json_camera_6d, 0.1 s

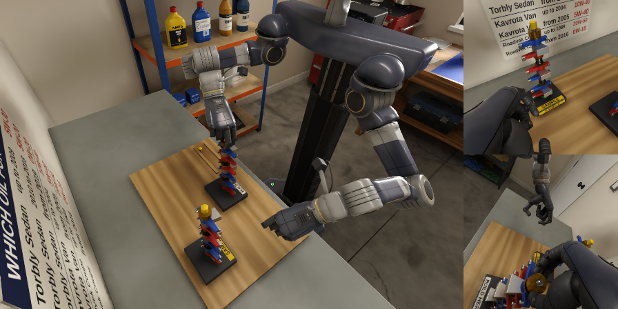R -19 -44 762, -2 69 72, 38 67 -64, 24, tips 14 26 124, 24 65 125, 6 66 125, -10 43 56, -22 41 51. L 125 179 694, -23 31 92, 89 -31 33, 23, tips 16 -20 106, 17 -73 107, 6 -44 74, -10 -41 66, -21 -39 60. Base. Camera 808, 1 -70 -72
{"right": {"position": [-0.019, -0.044, 0.762], "rotation": [0.927, -0.258, 0.273, 0.375, 0.673, -0.637], "gripper": 0.024, "thumb": [0.014, 0.026, 0.124], "index": [0.024, 0.065, 0.125], "middle": [0.006, 0.066, 0.125], "ring": [-0.010, 0.043, 0.056], "little": [-0.022, 0.041, 0.051]}, "left": {"position": [0.125, 0.179, 0.694], "rotation": [-0.392, -0.896, 0.207, 0.892, -0.314, 0.326], "gripper": 0.023, "thumb": [0.016, -0.020, 0.106], "index": [0.017, -0.073, 0.107], "middle": [0.006, -0.044, 0.074], "ring": [-0.010, -0.041, 0.066], "little": [-0.021, -0.039, 0.060]}, "base": [0.000, 0.000, 0.000]}

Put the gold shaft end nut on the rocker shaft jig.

{"right": {"position": [-0.019, -0.044, 0.763], "rotation": [0.998, 0.055, -0.030, -0.060, 0.721, -0.690], "gripper": 0.009, "thumb": [0.017, 0.041, 0.120], "index": [0.022, 0.056, 0.123], "middle": [0.006, 0.060, 0.124], "ring": [-0.010, 0.043, 0.056], "little": [-0.021, 0.041, 0.051]}, "left": {"position": [0.125, 0.180, 0.694], "rotation": [-0.392, -0.896, 0.207, 0.892, -0.315, 0.326], "gripper": 0.023, "thumb": [0.017, -0.020, 0.107], "index": [0.017, -0.073, 0.107], "middle": [0.006, -0.043, 0.074], "ring": [-0.010, -0.041, 0.066], "little": [-0.021, -0.039, 0.060]}, "base": [0.000, 0.000, 0.000]}
